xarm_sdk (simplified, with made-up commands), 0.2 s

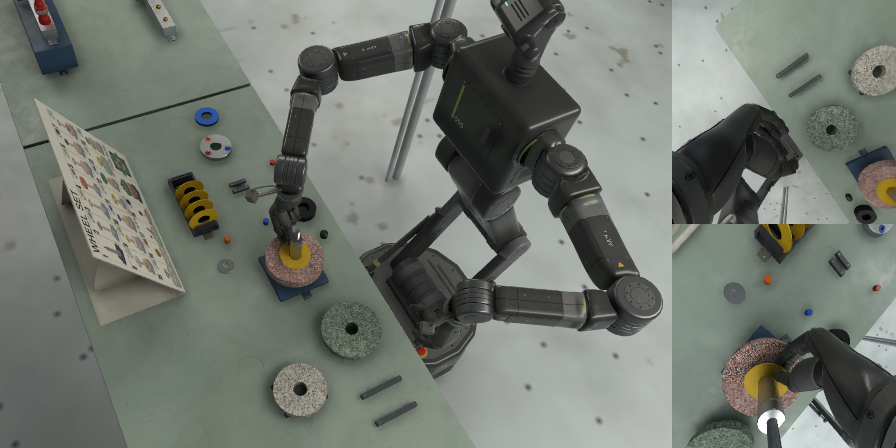R 523 -40 947, -2 65 -76, 6 -75 -65, 1, tips 15 39 125, 24 56 126, 7 55 127, -10 43 56, -22 42 51. L 393 320 1047, 8 -75 -65, 1 -65 76, 43, tips 15 -18 125, 21 -76 125, 4 -76 125, -12 -77 122, -28 -79 109. Base. Camera 965 696 2294, -35 -45 -82, -87 48 11
right.set_servo_cartesian([523.1, -39.9, 947.3, -139.2, -1.2, 3.6])
right.set_gripper_position(13)
right.move_thumb(15.0, 39.0, 124.7)
right.move_index(24.2, 55.8, 126.0)
right.move_middle(7.0, 55.0, 127.1)
right.move_ring(-10.0, 42.9, 55.8)
right.move_little(-21.9, 42.0, 51.1)
left.set_servo_cartesian([392.7, 319.8, 1046.7, 130.8, -2.8, 3.7])
left.set_gripper_position(383)
left.move_thumb(14.7, -17.8, 124.7)
left.move_index(21.0, -76.0, 125.4)
left.move_middle(3.6, -76.3, 125.2)
left.move_ring(-12.4, -77.0, 121.5)
left.move_little(-27.6, -79.2, 109.0)
base.move(0.0, 0.0, 0.0)

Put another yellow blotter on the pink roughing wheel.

right.set_servo_cartesian([523.2, -47.5, 948.7, -139.3, -1.3, 3.6])
right.set_gripper_position(34)
right.move_thumb(15.0, 38.1, 124.7)
right.move_index(24.1, 58.4, 125.9)
right.move_middle(6.4, 57.1, 127.0)
right.move_ring(-10.1, 43.1, 55.5)
right.move_little(-21.6, 42.1, 51.2)
left.set_servo_cartesian([392.5, 319.5, 1046.6, 130.9, -2.7, 3.6])
left.set_gripper_position(385)
left.move_thumb(14.8, -17.6, 124.7)
left.move_index(21.0, -76.1, 125.4)
left.move_middle(3.7, -76.1, 125.9)
left.move_ring(-12.5, -77.2, 121.6)
left.move_little(-27.6, -79.3, 109.0)
base.move(0.0, 0.2, 0.0)
